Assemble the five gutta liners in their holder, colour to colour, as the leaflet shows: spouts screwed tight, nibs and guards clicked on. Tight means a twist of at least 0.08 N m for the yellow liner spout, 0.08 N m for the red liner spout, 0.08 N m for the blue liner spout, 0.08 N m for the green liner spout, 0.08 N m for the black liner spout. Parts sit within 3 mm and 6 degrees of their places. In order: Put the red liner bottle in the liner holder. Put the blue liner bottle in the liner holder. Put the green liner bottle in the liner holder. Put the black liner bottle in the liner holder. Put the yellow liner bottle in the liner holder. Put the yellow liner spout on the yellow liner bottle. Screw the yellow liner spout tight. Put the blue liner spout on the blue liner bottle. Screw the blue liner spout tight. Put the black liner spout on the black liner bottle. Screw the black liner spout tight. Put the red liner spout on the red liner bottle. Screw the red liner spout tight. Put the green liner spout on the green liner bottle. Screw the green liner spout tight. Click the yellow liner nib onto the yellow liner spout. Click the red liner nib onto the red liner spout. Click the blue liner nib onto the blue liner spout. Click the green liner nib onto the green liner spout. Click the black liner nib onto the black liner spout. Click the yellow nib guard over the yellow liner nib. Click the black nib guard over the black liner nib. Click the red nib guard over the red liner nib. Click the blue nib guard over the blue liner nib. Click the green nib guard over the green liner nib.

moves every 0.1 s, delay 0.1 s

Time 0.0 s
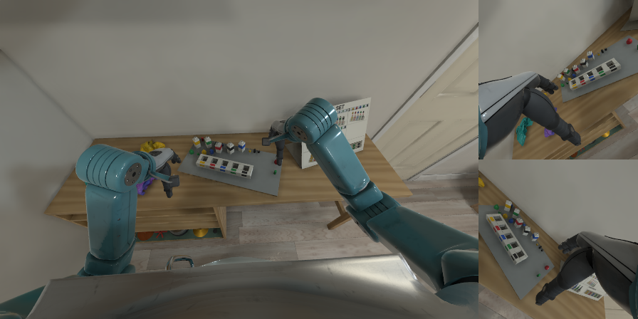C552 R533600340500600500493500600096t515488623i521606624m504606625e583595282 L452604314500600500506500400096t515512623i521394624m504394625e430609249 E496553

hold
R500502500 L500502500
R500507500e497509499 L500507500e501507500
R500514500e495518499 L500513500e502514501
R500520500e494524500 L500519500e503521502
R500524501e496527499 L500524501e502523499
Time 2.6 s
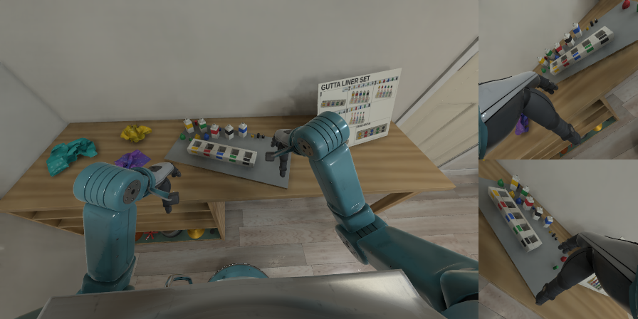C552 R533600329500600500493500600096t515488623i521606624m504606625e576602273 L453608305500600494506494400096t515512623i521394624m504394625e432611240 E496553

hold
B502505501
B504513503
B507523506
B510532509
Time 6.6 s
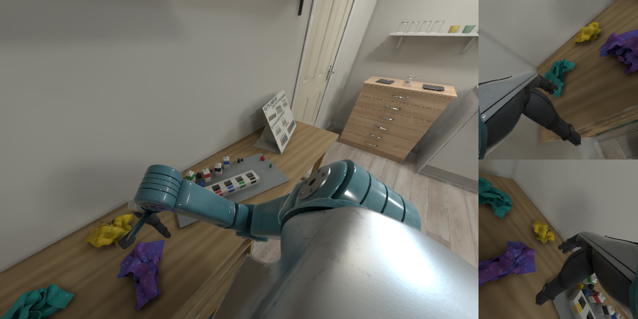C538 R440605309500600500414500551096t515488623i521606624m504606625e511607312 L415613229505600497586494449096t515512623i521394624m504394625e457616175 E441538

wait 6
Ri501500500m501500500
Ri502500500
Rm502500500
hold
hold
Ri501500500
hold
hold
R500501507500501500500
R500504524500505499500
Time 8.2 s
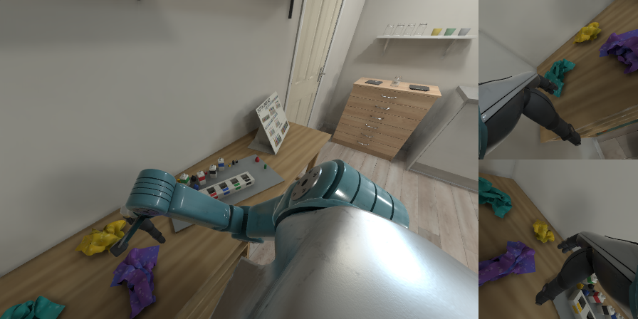C537 R439605308500600500413500549096t515488623i524605624m506606625e509607312 L415614228505600497587494450096t515512623i521394624m504394625e458616174 E440538

R502508549500510498500
R507511575501515497500
R516510594501519498500
R526506605501522499500
R535501605501522501500
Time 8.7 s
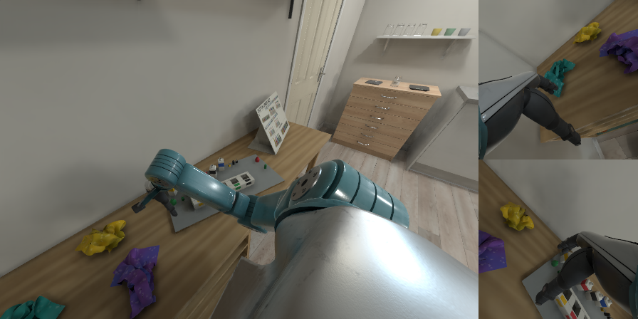C537 R442609337504600500425503566096t515488623i524605624m506606625e516604321 L415614227505600497587494450096t515512623i521394624m504394625e458616174 E440538

R540496596501520502500
R539494577501516503500
R529494551502511503500
R516497525502506502500
R505499508
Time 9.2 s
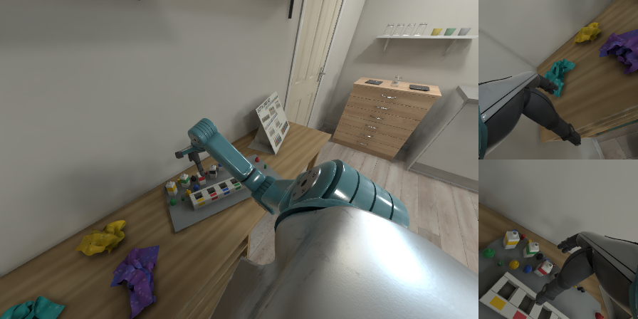C537 R458608378501600499447502585096t515488623i524605624m506606625e526597332 L415614227505600497587494450096t515512623i521394624m504394625e458616174 E440538

hold
hold
hold
R497503503t500505501i500491501m500494500
R495508507t500510501i500486501m500489500
R492518511500500499500t500512501i500486501m500488500
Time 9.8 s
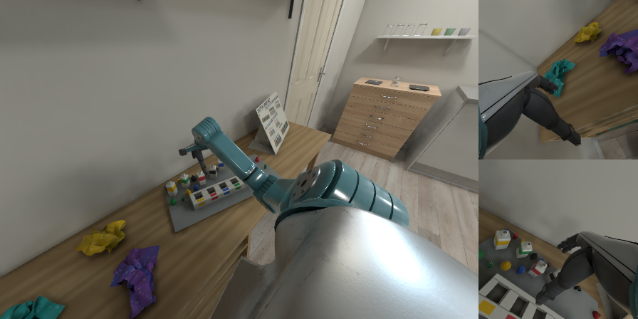C537 R460607383500600500450500587096t515489623i524603625m506605625e527597333 L415614228505600497587494450096t515512623i521394624m504394625e458616174 E440538

R491526513t500513500i500489500m500488500
R492524511t500512500i500489500m500488500
R495517507t500512500i500489500m500488500
R497509504t500513500i500489500m500488500
Rt500511500i500495500m500489500
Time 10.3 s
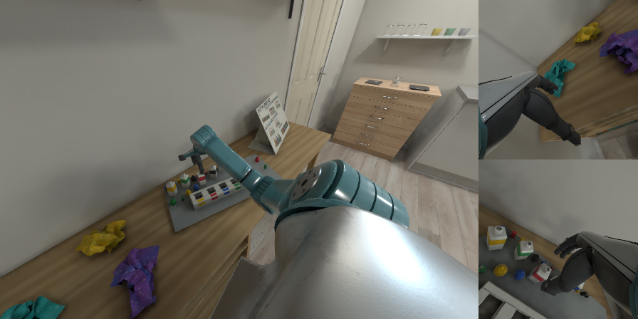C537 R456617388501600500450500587062t515508624i524583626m506586625e525598332 L415614227505600497587494450096t515512623i521394624m504394625e458616174 E440538

Rt500503500i500496500m500495500
Rt500502500m500496500
Ri500497500
Rt500510499i499494499m500495499
Rt500501500i500499500m500499500
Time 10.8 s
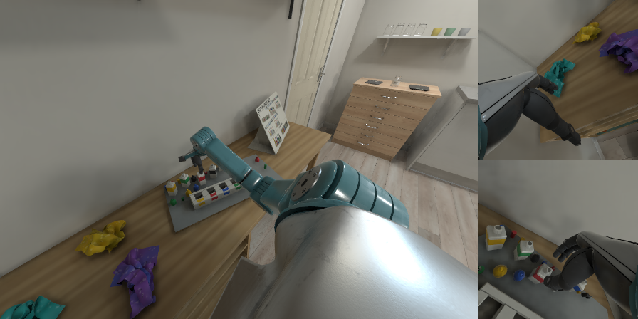C537 R456618389500600500450500587043t515517624i524575626m506575625e525598332 L415614228505600497587494450096t515512623i521394624m504394625e458616174 E440538

Rt500501500i500501500m500501500
Rt500497500
hold
Rt500499500
R501505500
R501512500
R501519500
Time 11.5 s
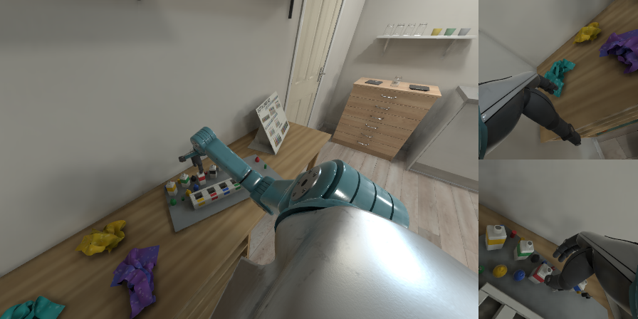C537 R456619389500600500450500587042t515518624i524575625m506576625e525598332 L415614228505600497587494450096t515512623i521394624m504394625e458616174 E440538

R500522500
R500520500t500506500i500494500m500495500
R500515499t500511500i500489500m500489500
R500509499t500504500i500498500m500498500
R499505500i500498500m500499500
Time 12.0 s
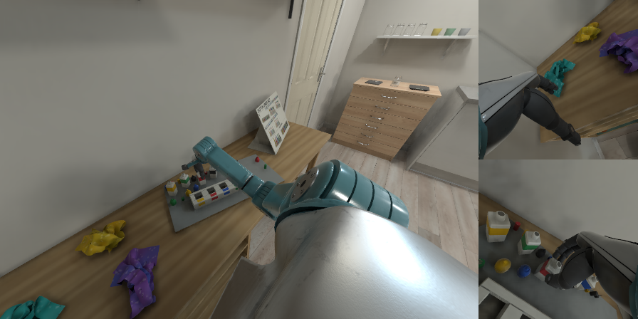C537 R456628389501600500450500587033t515523624i524570626m506571625e526600329 L415614227505600497587494450096t515512623i521394624m504394625e458616174 E440538

Rt500500499i500498500m500499500
Rt501506499i500494499m500495499
Rt501511498i499493498m500493498
Rt501513497i499493498m500493498
hold
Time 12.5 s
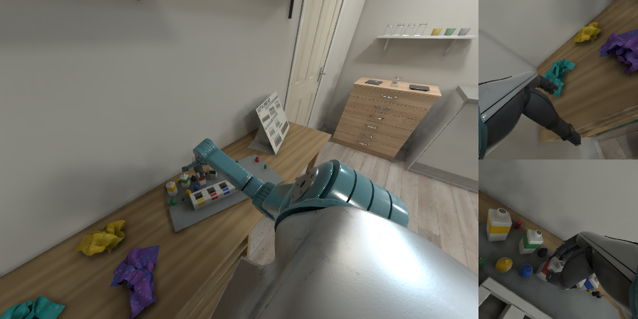C537 R456630389500600500450500587026t515525624i524566625m506567625e526601328 L415614228505600497587494450096t515512623i521394624m504394625e458616174 E440538

hold
hold
Rm500495498
R501500500
hold
hold
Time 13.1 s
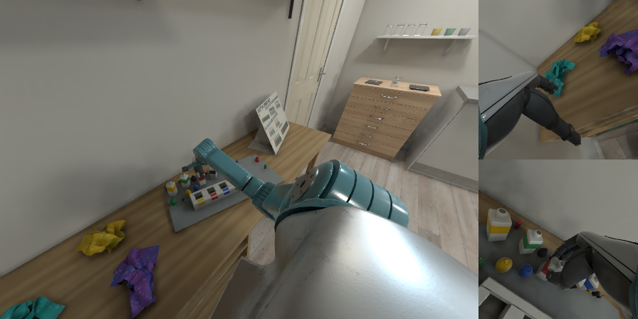C537 R456630389500600500450500587025t515526624i524566625m506567625e527601328 L415614227505600497587494450096t515512623i521394624m504394625e458616174 E440538

hold
R500493500
R502485498
R506476492
R511473485
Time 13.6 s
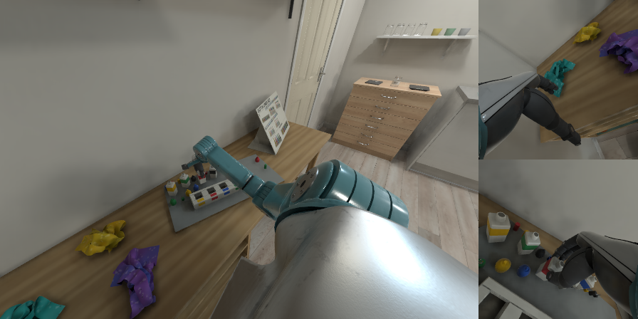C537 R457626388501600500450500587025t515526624i524566625m506567625e527600329 L415614227505600497587494450096t515512623i521394624m504394625e458616174 E440538

R518478476
R523486468499499500500
R525494466
R522500470
R516505479
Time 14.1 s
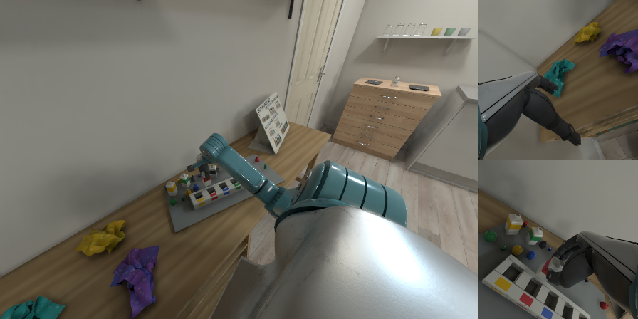C537 R467617374500600500449500586025t515526624i524566625m506567625e536603326 L415614228505600497587494450096t515512623i521394624m504394625e458616174 E440538

R509507488
R504506494
hold
hold
hold
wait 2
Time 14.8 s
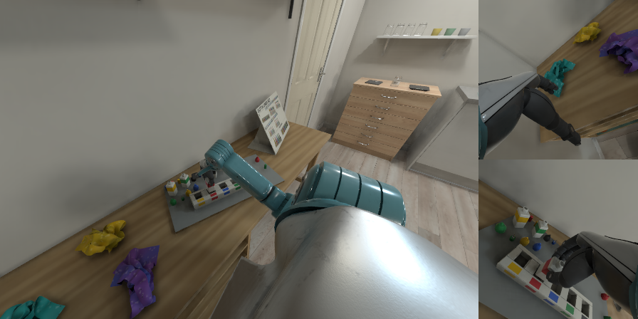C537 R471620369500600500449500586025t515526624i524566625m506567625e541605322 L415614228505600497587494450096t515512623i521394624m504394625e458616174 E440538

hold
R500503500500502499500
R500505500501503499500
R500506500
R500506500500501500500
R500509500
R500511500
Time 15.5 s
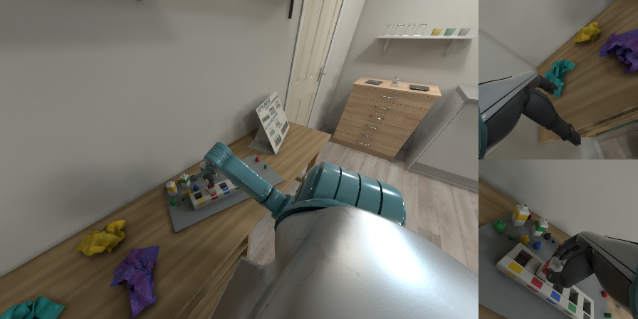C537 R471622369501600500452500588025t515526624i524566625m506567625e541606321 L415614228505600497587494450096t515512623i521394624m504394625e458616174 E440538

R500511500
R500510500
R500506500
R500503499
hold
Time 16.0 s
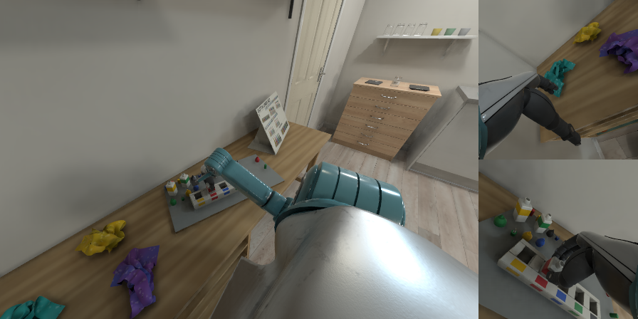C537 R471627369501600500452501588025t515526624i524566625m506567625e542607319 L415614227505600497587494450096t515512623i521394624m504394625e458616174 E440538

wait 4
R500501500t500506499i500497499m500497499
R500502500t501500500i500499500m500499500
Rt500499500i500501500m500501500
Rt500498500i500502500m500502500
Rt500498500i500503500m500503500
Rt500497500i500503500m500503500
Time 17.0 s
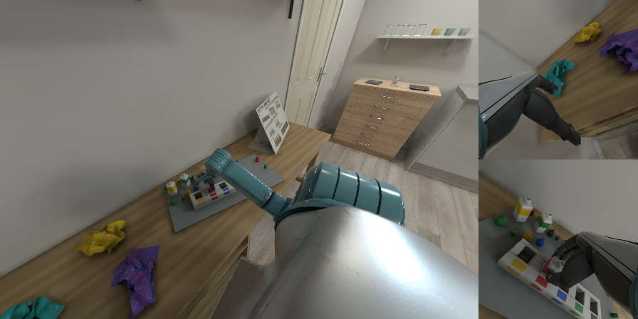C537 R471627369501600500452501588029t515524624i524568625m506568625e542607318 L415614228505600497587494450096t515512623i521394624m504394625e458616174 E440538

Rt500497500i500504500m500504500
R500499500i500504500
R500492500t500498500
R500484501m500501500
R501472504500502500500
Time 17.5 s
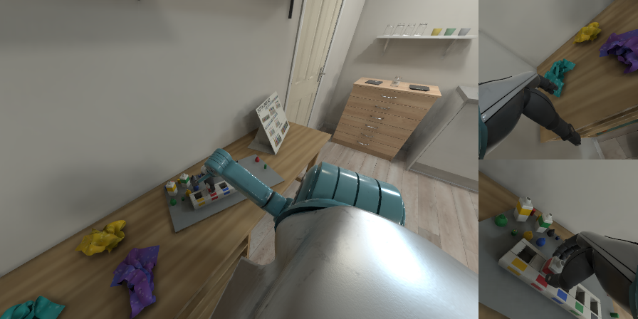C537 R471627369501600500452501588037t515521624i524573625m507573625e542607319 L415614227505600497587494450096t515512623i521394624m504394625e458616174 E440538

R502465509500504500500t500498500i500502500m500502500
R503468523500506500500
R505480537500509500500
R507494547500510500500
R508504550500510500500
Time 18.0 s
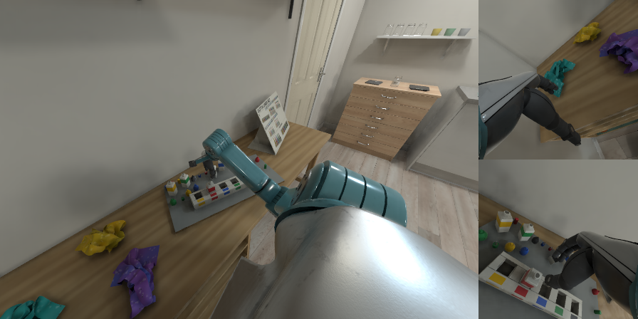C537 R472613378501600500460501592041t515519624i524575625m507575625e536602327 L415614228505600497587494450096t515512623i521394624m504394625e458616174 E440538

R508509551500510500500
R508510551501510501500
R507510548501510501500
R507509543501509500500
R505507532501506500500
